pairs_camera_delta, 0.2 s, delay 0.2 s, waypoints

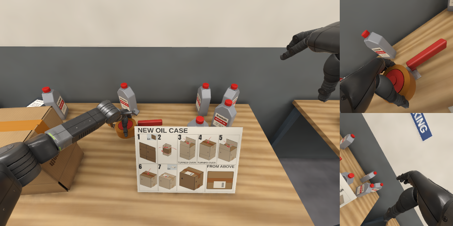R 285 -84 332, 24 32 91, -33 -86 39, 96, tips 15 -12 123, 21 105 125, 4 106 125, -13 107 122, -28 104 102. L -219 67 816, 5 73 68, 5 68 -74, 96, tips 15 12 123, 21 -105 124, 4 -105 126, -13 -103 122, -28 -101 104. Base. Head 0 43. Camera 1483, 0 -72 -69

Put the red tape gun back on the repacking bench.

R: position x=+50 y=+57 z=+13 rotation rx=-9.4 ry=-3.4 rz=+11.8 thumb thumb_x=-1 thumb_y=+1 thumb_z=+0 index index_x=+0 index_y=+1 index_z=+0 middle middle_x=+0 middle_y=+0 middle_z=+0 ring ring_x=+0 ring_y=+0 ring_z=-1 little little_x=+1 little_y=-1 little_z=+0 | L: position x=-4 y=+26 z=+28 rotation rx=+0.9 ry=-3.5 rz=+0.8 grip=-8 thumb thumb_x=+0 thumb_y=-45 thumb_z=+2 index index_x=-5 index_y=+24 index_z=+4 middle middle_x=+3 middle_y=+19 middle_z=+1 ring ring_x=+4 ring_y=+10 ring_z=+2 little little_x=+0 little_y=+0 little_z=+0 | base forward=+0 left=+0 turn_left=+0.0 | head pan=-0.2 tilt=+0.0
